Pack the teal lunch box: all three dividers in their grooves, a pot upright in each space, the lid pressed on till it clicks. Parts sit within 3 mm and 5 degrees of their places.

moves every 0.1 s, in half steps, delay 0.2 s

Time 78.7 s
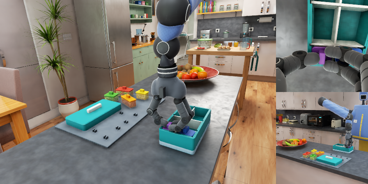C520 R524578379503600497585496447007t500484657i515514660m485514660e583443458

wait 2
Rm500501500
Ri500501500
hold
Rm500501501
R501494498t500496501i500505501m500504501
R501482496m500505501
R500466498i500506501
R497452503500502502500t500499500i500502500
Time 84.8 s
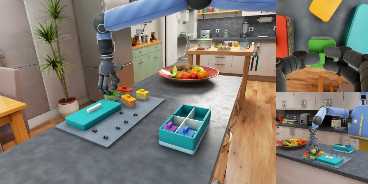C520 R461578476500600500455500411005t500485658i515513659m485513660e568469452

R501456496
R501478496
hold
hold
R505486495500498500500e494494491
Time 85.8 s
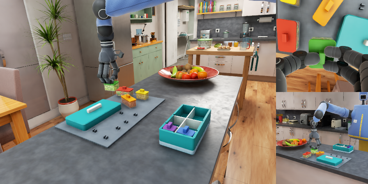C520 R464563472500600500460500409005t500485658i515513659m485513660e572456452

R586470398498456499500e567450539
R587476394498454499500e561456530
R587482392496454499500e556460525
R589486393495454497500
R589488393495452497500
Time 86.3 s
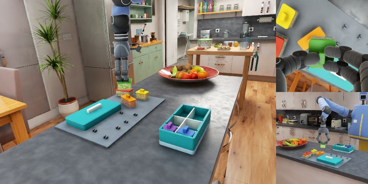C520 R485555448499600500496500400005t500485658i515513659m485513660e590439463

R590492391497452497500e536474512
R590494391497452497500e531474507
R588494391497452497500e526478504
R588500391497452497500e519484501
R587502394497454497500e512486499
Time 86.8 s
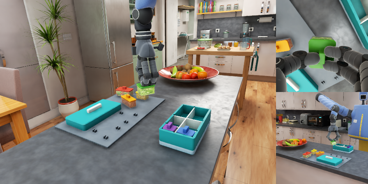C520 R509553422500600499538499407005t500485658i515513659m485513660e602430467

R588506391497454497500e503506505
R587510394497454497500e495512505
R579516404497458497500t500513493i500488494m500487492e487510499
R568520415497462497500e482506492
R551528432497470497500e478514493
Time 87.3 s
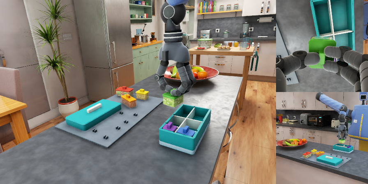C520 R533555396501600499572498431005t500485658i515513659m485513660e605427467

R537530452497480497500e479520497
R520528472498490499500
R507522488
R501510496
hold
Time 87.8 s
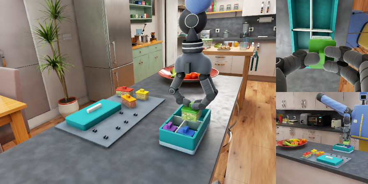C520 R543562383503600498584497446005t500485658i515513660m485513660e600429465

hold
R499498496
R500504498
R500508500
R500510502
R500508502
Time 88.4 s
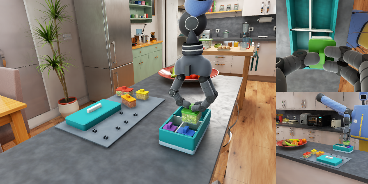C520 R543563383503600497584496446005t500485658i515513660m485513660e599431465

R500508500
R500508498
R500510498
R501510498
R501510498
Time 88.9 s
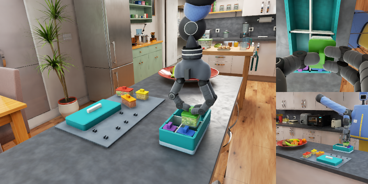C520 R543567384503600497584496446005t500485658i515513660m485513660e598433466

R499508496
R499508496
R499510496
R501510498
R501510498
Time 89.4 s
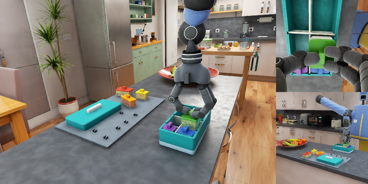C520 R543570384503600497584496446005t500485658i515513660m485513660e597435466

R500508498
R500510498
R500510498
R501510498e498504499
R501508496e498502499
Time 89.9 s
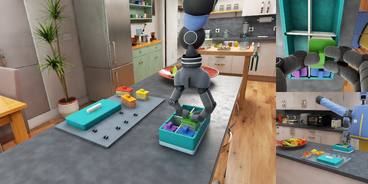C520 R543573384503600497584496446005t500485658i515513660m485513660e596438467

R499508496e496508501
R500510498
R500510498
R501508498
R501506496
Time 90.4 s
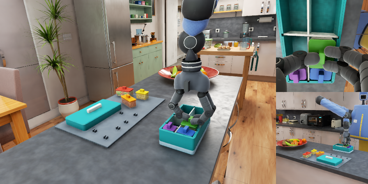C520 R543576384503600497584496446005t500485658i515513660m485513660e595439466

Rt500512494i500488493
hold
R500500498
hold
Rt500509496i500491495m500490494
Rt500503499i500497499m500497499
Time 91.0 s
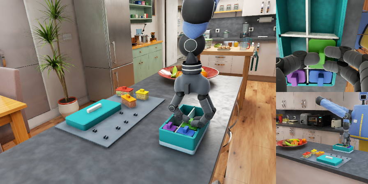C520 R543578384503600497584496446006t500485658i515513660m485513660e594441467

Rt500499500i500501500m500501500
Rt500497500i500502500m500502500
Rm500502500
hold
Ri500501500
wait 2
R500488498t500496501i500503500m500504500
R500474498t500495501i500504500
R497458503500502500500t500497501i500503500
R491450513500506498500
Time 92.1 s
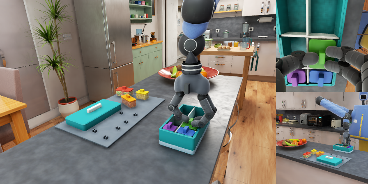C520 R543577384503600497584496446012t500482658i515516660m485516660e594440467

R475452539502516500500t500501500
R459462568502528500500e539484517
R445472592500536500500e543494524
R436476609500542500500e539504525
R433480613502544501500e528510522
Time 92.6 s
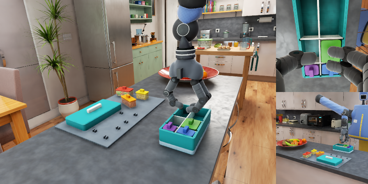C520 R538566393503600498577496437018t500479658i515519660m485519660e602434469

R432486616504546501500e519514518
R431490614504546501500e510516514
R431492614504546501500e503518512
R432494616504546501500e494522508
R431498614505546503500e486524503
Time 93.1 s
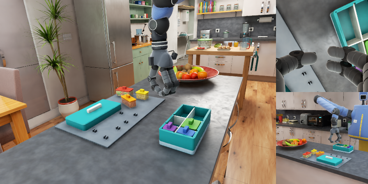C520 R521562422502600497547496412017t500479658i515519660m485519660e609436474

R431500614505546503500e480528501
R433502613504546501500e470532497
R432506616504546501500e461536491
R431508614504544501500e453536485
R431510614504544501500
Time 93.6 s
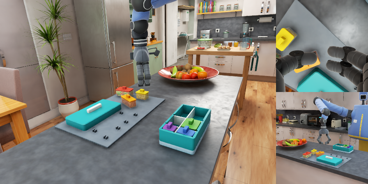C520 R503562453501600497506497400017t500479658i515519660m485519660e605442475

R432512610506544500500
R438518600507542502500
R447522585505534503500
R459524568504528501500
R469524549504520501500
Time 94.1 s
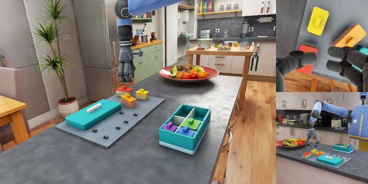C520 R485566483501600498467499406017t500479658i515519660m485519660e591453470

R480522526504512501500
R490518511
hold
R499502496
hold
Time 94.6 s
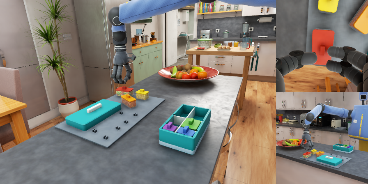C520 R478572495501600499452500412017t500479658i515519660m485519660e582462465

hold
R501504496502502500500
R501510496
R500520494e493516496
R501526496500500502500
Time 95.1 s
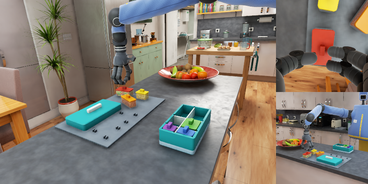C520 R477573495501600500452500413017t500479658i515519660m485519660e582463465

R501526496
R501522498
R501514496
R501508496
R501502496
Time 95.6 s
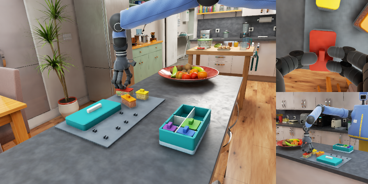C520 R477580495500600500451500413017t500479658i515519660m485519660e582466466

hold
hold
Rt500504500i500496500m500496500
Rt500505500i500495500m500495500
Rm500495500
Rt500499500i500495500m500495500
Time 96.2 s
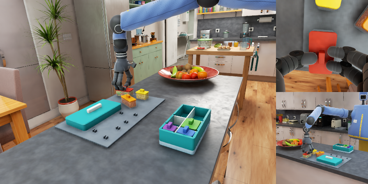C520 R478581495500600500451500413016t500480658i515519660m485519660e582467466

Ri500499500m500495500
Rt500502499i500499499m500498499
Rt500509496i500495497m500495497
Rt500514492i500490494m500492494
R501496498t500510495i500493497m500493496
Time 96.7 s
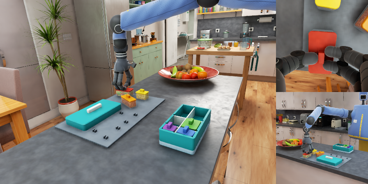C520 R477581495500600500451500413010t500482658i515514660m485513660e582467466

R501486496t500510495i500491496m500492496
R501472496m500491496
R501450496
R501434498
R500440498t500512494i500490495m500489495
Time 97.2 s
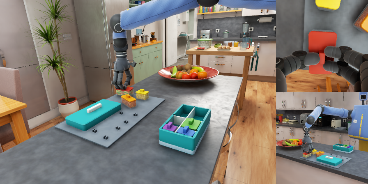C520 R477579495500600500451500413006t500485657i515513659m485513660e582465466

R499456496t500513492i500488494m500488493
R501478496
Rt500514492i500487494m500487493
hold
hold
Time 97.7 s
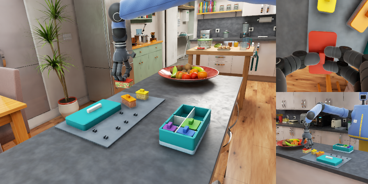C520 R477567495500600501451500413006t500485658i515513659m485513660e583459465

hold
hold
R501496496
hold
R501496496
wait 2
R504486493
R509474487500496500500
R524464471500488500500e518470506
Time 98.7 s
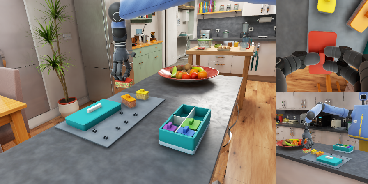C520 R478567495500600500451500413005t500485658i515513660m485513660e583459465

R539460451500480498500
R558460426498468500500
R572462408498460500500
R580468400498454499500e571454530
R583474393497452497500e563456521
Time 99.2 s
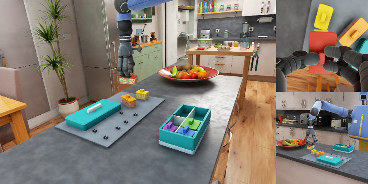C520 R487559483499600501468500405005t500485658i515513660m485513660e593449470

R582482389495452497500e558464519
R584486391495452497500e556470517
R587488392495450497500e551474514
R585490392497450497500e544476512
R584492390497452497500e537480507
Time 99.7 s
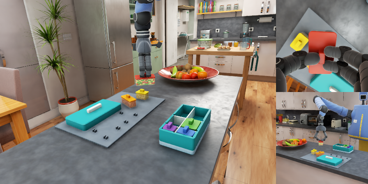C520 R509553457500600500510500401005t500485658i515513660m485513660e612436476

R584496390497452497500e532480504
R584500390495452497500e525484502
R582500391495450497500
R583506393497452497500
R581510393497452497500e501494498
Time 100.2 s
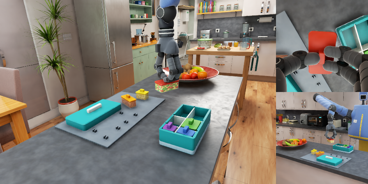C520 R532553429501600499552499415005t500485658i515513660m485513660e622429478

R574516401497456497500e495496495
R566520416497462497500e488502495
R550526434497472497500e484512500
R534528453498480499500
R518528473
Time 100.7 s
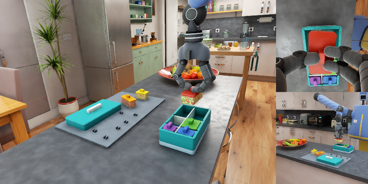C520 R552557406502600499580498441005t500485658i515513660m485513660e622427476

R507520488
R501508496
R500502498
hold
hold
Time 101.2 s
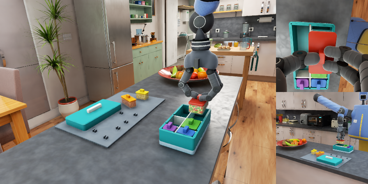C520 R555563402503600498584497446005t500485658i515513660m485513660e618430476

hold
hold
hold
R498498499
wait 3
R501498498
R501504498500498500500
R502508500
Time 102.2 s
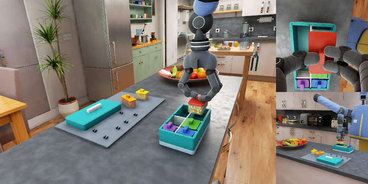C520 R555563402503600498584497446005t500485658i515513660m485513660e618430476

R502508500
R502508500
R502510500t500513493i500487493m500487492
R501510498
R501508498
